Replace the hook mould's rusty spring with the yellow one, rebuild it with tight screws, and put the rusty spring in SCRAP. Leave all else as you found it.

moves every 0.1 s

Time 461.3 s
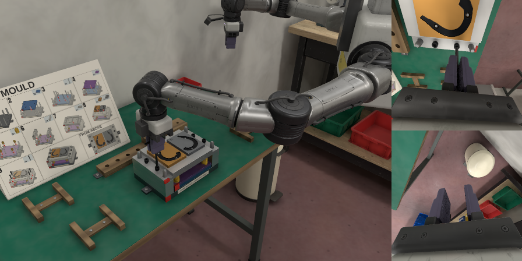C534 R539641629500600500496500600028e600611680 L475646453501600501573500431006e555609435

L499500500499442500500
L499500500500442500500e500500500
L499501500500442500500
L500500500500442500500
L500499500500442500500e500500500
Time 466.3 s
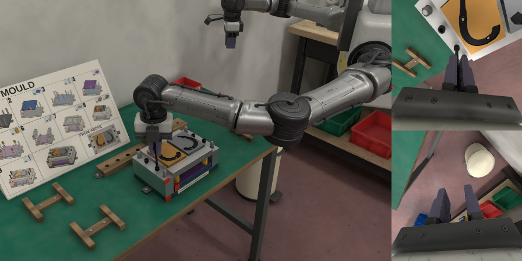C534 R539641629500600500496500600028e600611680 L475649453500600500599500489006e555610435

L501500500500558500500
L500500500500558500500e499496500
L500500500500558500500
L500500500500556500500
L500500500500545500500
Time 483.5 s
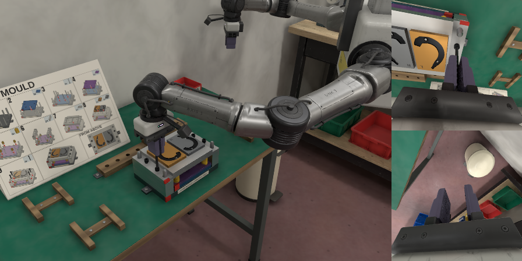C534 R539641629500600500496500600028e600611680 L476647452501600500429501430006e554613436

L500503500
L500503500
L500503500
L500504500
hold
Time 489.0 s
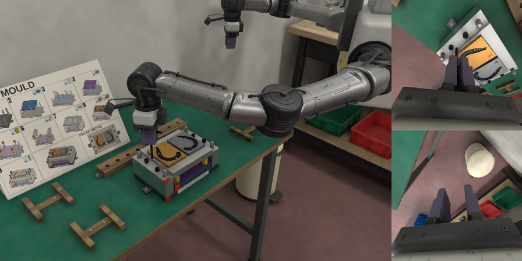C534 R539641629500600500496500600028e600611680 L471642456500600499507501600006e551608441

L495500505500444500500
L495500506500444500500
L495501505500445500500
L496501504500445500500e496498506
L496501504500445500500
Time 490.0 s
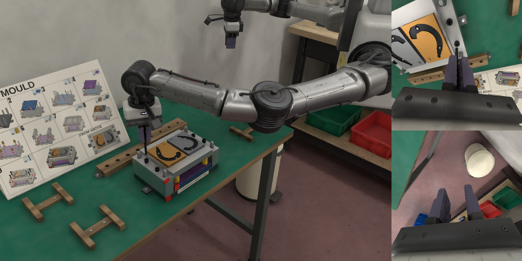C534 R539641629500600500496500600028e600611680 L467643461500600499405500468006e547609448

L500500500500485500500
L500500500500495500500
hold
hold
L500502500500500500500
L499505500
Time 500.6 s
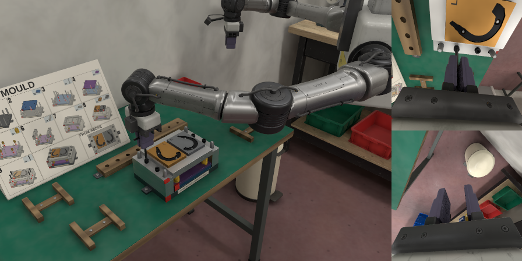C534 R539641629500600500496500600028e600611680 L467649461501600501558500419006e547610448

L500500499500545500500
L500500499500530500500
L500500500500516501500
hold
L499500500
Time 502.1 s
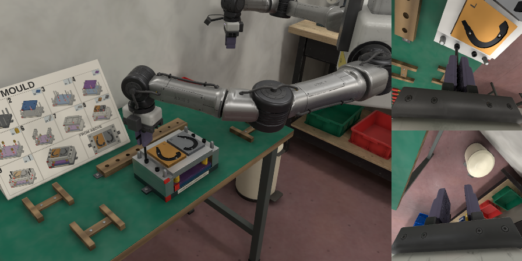C534 R539641629500600500496500600028e600611680 L467646461500600502593501462006e547608447

L499500500500442500500
L499500500500442500500e501499499
L499500500500442500500
L499500499500442500500
L500501500500442500500
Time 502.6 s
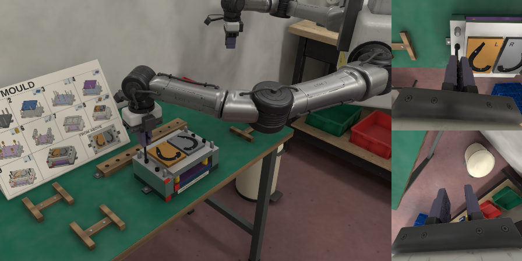C534 R539641629500600500496500600028e600611680 L466646461498600501575501566006e547609447

L500500500501442500500
L500500499501442500500e500498499
L500500499500442500500
L500499499500442499500
L500500499500442499500
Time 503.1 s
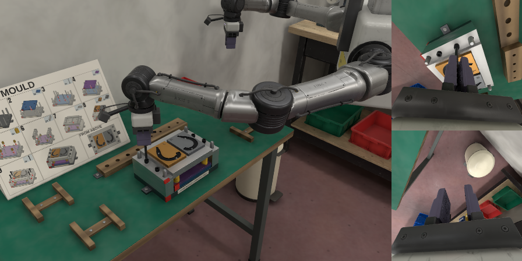C534 R539641629500600500496500600028e600611680 L466646461499600499475500597006e547609447

L500500499500443500500
L500500499500442501500e500500499
L501500499500442500500
L501500499500442500500
L501500500500442500500
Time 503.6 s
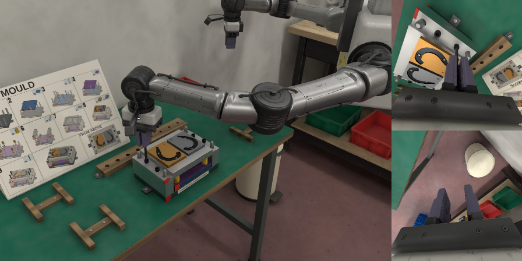C534 R539641629500600500496500600028e600612680 L467647460500600499402500522006e547610448

L501500500500442500500e500499500
L501500500500442500500
L500500500500444500500
L500501501500456500500
L501500501500470500500
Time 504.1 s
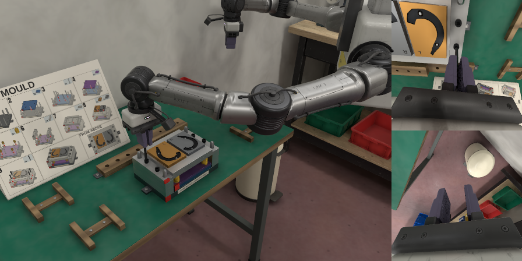C534 R539641629500600500496500600028e600611680 L467647461501600499426500433006e546611449

L501500500500484500500
L500501499
L499502500
L500503501
L500504501
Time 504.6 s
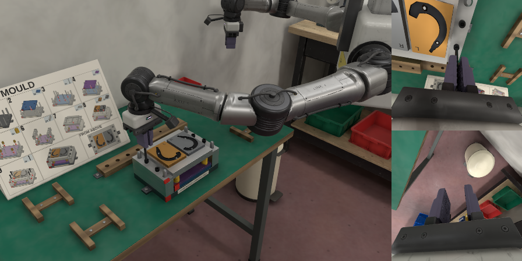C534 R539641629500600500496500600028e600611680 L467647461501600499432500427006e546612449

L500504500
hold
hold
L501501500
L501498500
hold
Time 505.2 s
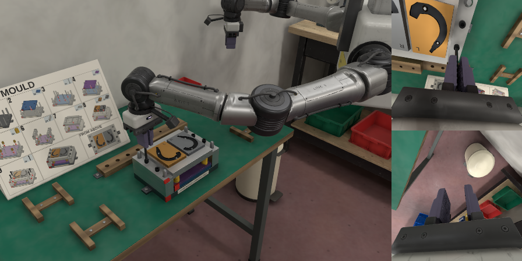C534 R539641629500600500496500600028e600612680 L467647461501600499432500427006e547612448

hold
L500501500
L500503500
L500504500
L500503500
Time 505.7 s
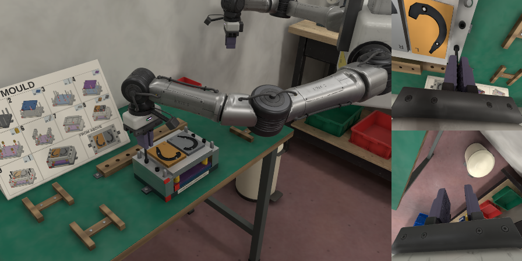C534 R539641629500600500496500600028e600611680 L467648460501600499432501427006e547612448

L500502500
hold
hold
hold
L500500500500513500500
L499500500500529500500
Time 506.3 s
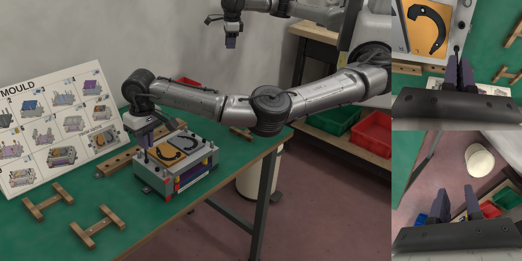C534 R539641629500600500496500600028e600611680 L467649460501600499426500432006e547612448

L499500500500543500500e499496500
L499500500500553500500
L499500500500557500500
L499500500500558500500
L499500500500558500500e501496498
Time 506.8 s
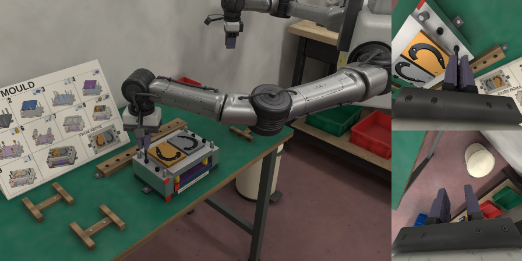C534 R539641629500600500496500600028e600611680 L467649460500600498403501522006e547612448

L499500500501558500500
L499500501500558500500
L500500501500558500500
L500500501500558500500
L500500501500558500500e500498499
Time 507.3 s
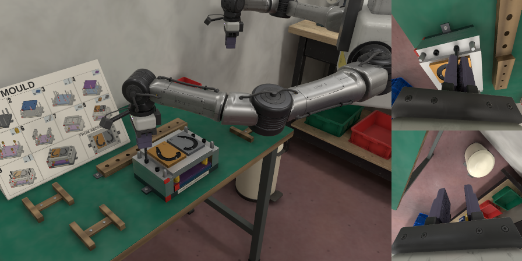C534 R539641629500600500496500600028e600611680 L466649461499600500476500597006e547611447

L500500501500559500500
L500500501500559500500
L500500501499558500500
L501500501499558500500e500495499
L501500500500558500500
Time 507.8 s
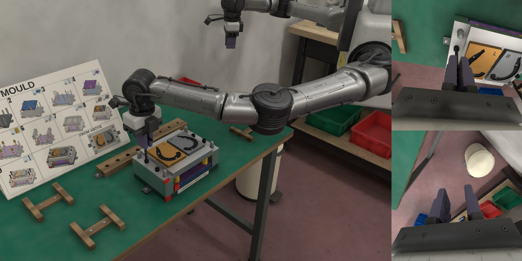C534 R539641629500600500496500600028e600611680 L466649461499600500576500565006e547610447

L501500500500558500500
L501500500500558500500
L500500500500558500500
L500500499500558500500
L500500499500559501500e500496499
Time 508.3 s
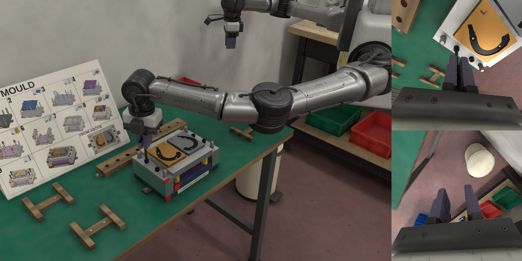C534 R539641629500600500496500600028e600611680 L467649461501600502592500461006e547610448

L500500499500558501500
L500500499500556501500
L500500499500545500500
L500500500500530500500
L499500500500515500500
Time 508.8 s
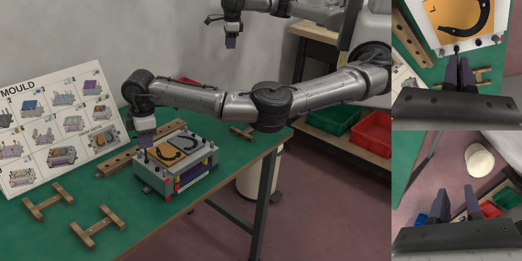C534 R539641629500600500496500600028e600611680 L467649461502600501528500404006e547609448

L499500500500505501500
hold
hold
L500496500500499500500
L500493500500496500500
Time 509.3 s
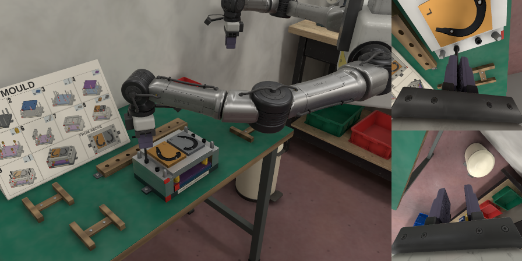C534 R539641629500600500496500600028e600611680 L467649461502600501524500403006e547609448

L500493500500484500500
L500497501501471500500
L500499501500458500500
L499500501500448500500e500498499
L498500501500443500500
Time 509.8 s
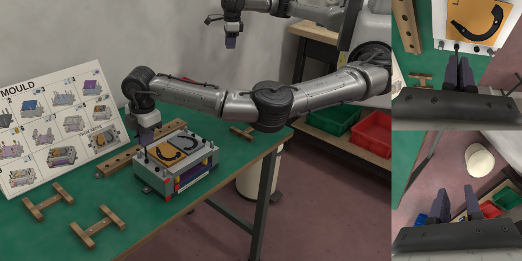C534 R539641629500600500496500600028e600612680 L467647461501600502576501435006e547608447

L499500500500442500500
L499500500500443500500
L499500500500443500500
L499500500500442500500e501499499
L499501500500442500500
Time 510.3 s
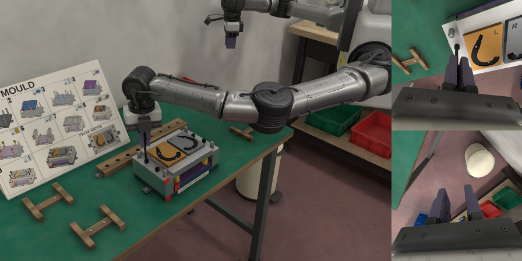C534 R539641629500600500496500600028e600612680 L466647461499600501593501538006e547609447

L499500499501442500500
L499500499501442500500
L499500499500442500500e499499501
L500500499500442499500
L500499498500442500500
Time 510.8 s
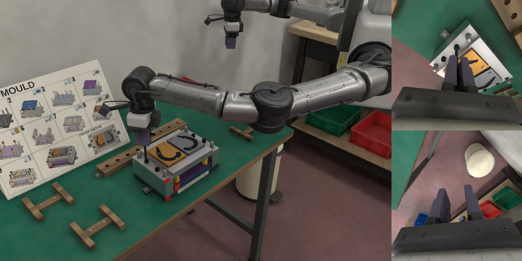C534 R539641629500600500496500600028e600612680 L466647461498600500508500600006e547609447

L500500498500442500500
L501501499500442500500
L501500499500442500500e500498500
L501500499500442500500
L501499499500442500500
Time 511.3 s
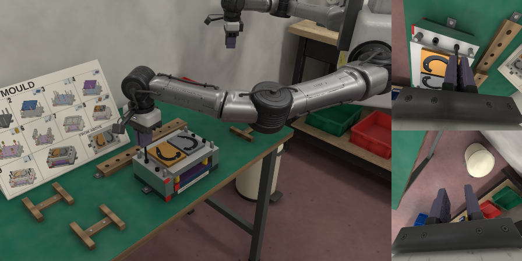C534 R539641629500600500496500600028e600611680 L466647460500600498415501552006e547610448

L501501500500442500500
L501500500500442500500
L501500500500442500500e500499500
L501499501500444500500
L501499500500456500500
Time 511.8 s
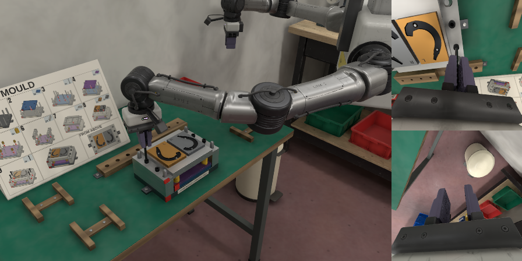C534 R539641629500600500496500600028e600612680 L467647460502600499414501449006e546611449

L501500501500470500500
L501502501500484500500
L500502500
L500502499500499500500
L500502500
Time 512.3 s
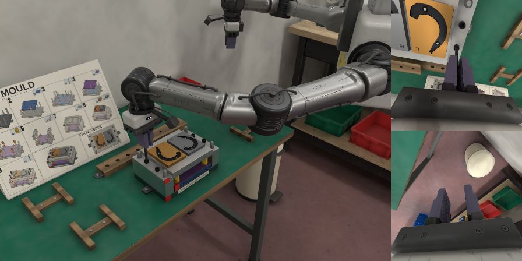C534 R539641629500600500496500600028e600612680 L467647460502600499432501426006e547612448

L500503500
L500504500
L500504500
hold
hold
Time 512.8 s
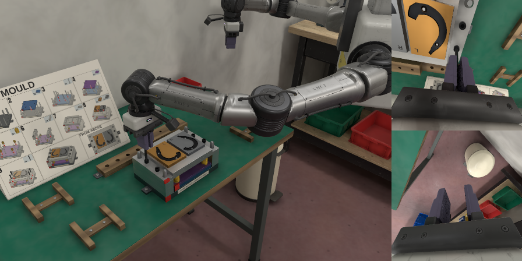C534 R539641629500600500496500600028e600612680 L467649460502600499432501426006e547612448

L500500500500514500500
L500500499500529500500
L499500499500543500500
L499500499500553500500
L499500499500557500500e500496499
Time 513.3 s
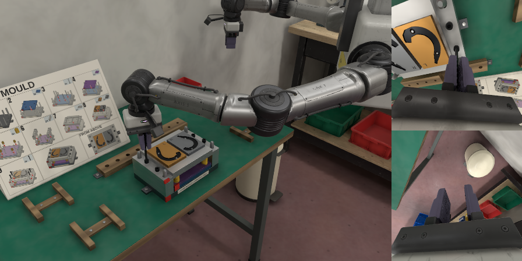C534 R539641629500600500496500600028e600612680 L467649460501600499402501478006e547612448

L499500499500558500500
L499500500499558500500
L499500500499558500500
L499500500500558500500e502497498
L499500500500558500500
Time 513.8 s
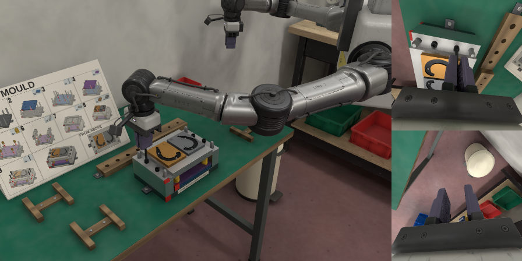C534 R539641629500600500496500600028e600611680 L466649461499600499436500577006e547611448

L499500500500559500500
L499500501499559500500
L499500501499558501500
L500500501500558501500e501496497
L500500501500558500500
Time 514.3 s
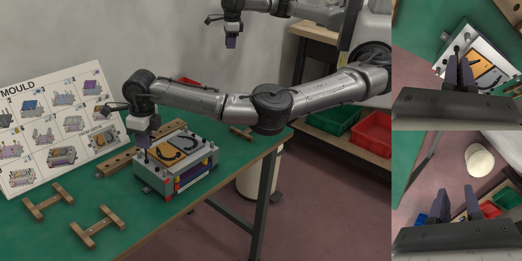C534 R539641629500600500496500600028e600611680 L466649461498600501541500591006e547610447

L500500501500558500500
L500500501500558501500
L500500501500559501500
L501500500500559501500
L501500500500558500500e501496499
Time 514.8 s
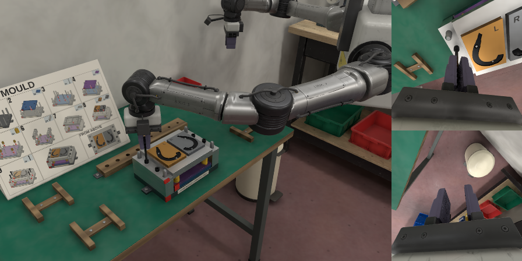C534 R539641629500600500496500600028e600611680 L467649461500600502600500504006e547610447

L501500500500558500500
L501500500500558500500
L501500500500558500500
L500500499500556500500
L500500499501545500500
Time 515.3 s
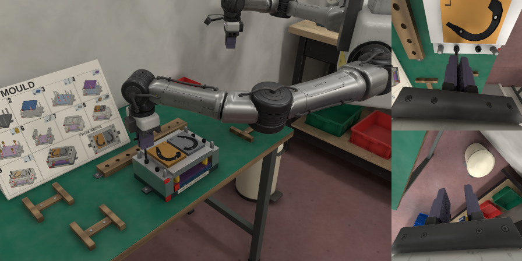C534 R539641629500600500496500600028e600611680 L467649461502600501550500413006e547609448

L500500499501530500500
L500500500500515500500
L500500500500505501500
hold
L500500500500500500500
